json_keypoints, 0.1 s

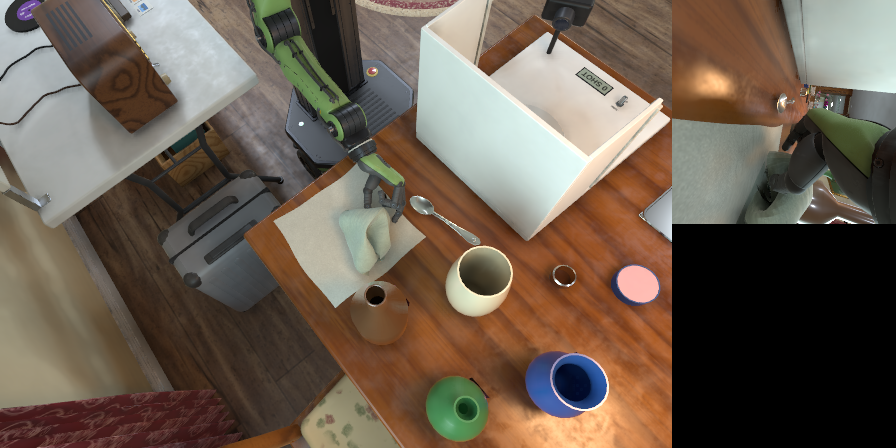R 626 -320 33, 53 -65 -54, 77 64 -1, 26, tips 15 19 124, 15 75 126, 6 44 74, -10 40 66. Camera 950 -541 983, -37 12 -92, 61 78 -14
{"arm": {"points": [562.1, -241.7, 98.3, 608.2, -334.2, 33.2, 643.3, -305.2, 32.8], "thumb": [15.3, 18.9, 124.1], "index": [15.1, 75.3, 125.7], "middle": [6.2, 43.6, 74.3], "ring": [-10.0, 40.4, 66.3]}}

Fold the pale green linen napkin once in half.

{"arm": {"points": [562.1, -241.5, 98.3, 610.9, -331.7, 33.2, 640.4, -307.3, 32.8], "thumb": [15.3, 23.8, 124.1], "index": [15.1, 69.3, 124.7], "middle": [6.1, 43.0, 74.0], "ring": [-10.0, 40.2, 67.0]}}
